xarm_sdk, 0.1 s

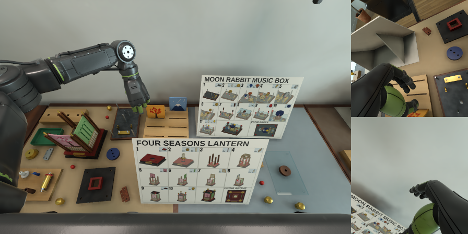R 530 -291 571, -1 0 -100, 100 0 -1, 96, tips 15 -12 123, 21 106 124, 4 106 125, -13 107 122, -28 104 102. L 494 163 190, 24 10 -97, 89 38 26, 20, tips 15 -29 124, 24 -64 126, 6 -64 125, -10 -40 66, -22 -39 60. Base. Head 0 55. Camera 97 -1 684, 57 0 -82, 0 -100 0
right.set_servo_cartesian([530.0, -290.6, 571.0, -179.7, 0.0, 90.1])
right.set_gripper_position(850)
right.move_thumb(15.0, -12.1, 123.1)
right.move_index(21.1, 105.7, 124.2)
right.move_middle(4.0, 106.4, 125.3)
right.move_ring(-12.5, 106.7, 121.6)
right.move_little(-28.1, 104.4, 102.2)
left.set_servo_cartesian([494.3, 162.6, 189.7, 164.9, 0.4, 112.8])
left.set_gripper_position(176)
left.move_thumb(14.7, -29.4, 124.3)
left.move_index(23.7, -64.3, 125.5)
left.move_middle(6.0, -64.3, 125.0)
left.move_ring(-10.1, -40.3, 66.4)
left.move_little(-21.6, -38.9, 59.5)
base.move(0.0, 0.0, 0.0)
head.move(0.1, 55.0)

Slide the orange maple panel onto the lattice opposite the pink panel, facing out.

right.set_servo_cartesian([530.0, -290.9, 571.0, -179.7, 0.0, 90.1])
right.move_thumb(14.9, -12.0, 123.1)
right.move_index(21.1, 105.6, 124.3)
right.move_middle(3.9, 106.3, 125.3)
right.move_ring(-12.6, 106.7, 121.6)
left.set_servo_cartesian([516.5, 138.0, 179.3, 162.8, 0.5, 104.5])
left.set_gripper_position(175)
left.move_thumb(14.7, -29.7, 124.4)
left.move_index(23.6, -64.4, 125.5)
left.move_middle(6.0, -63.9, 125.0)
left.move_ring(-10.1, -40.3, 65.6)
left.move_little(-21.5, -39.0, 59.6)
base.move(-0.1, -0.2, 0.0)
head.move(-0.1, 54.9)
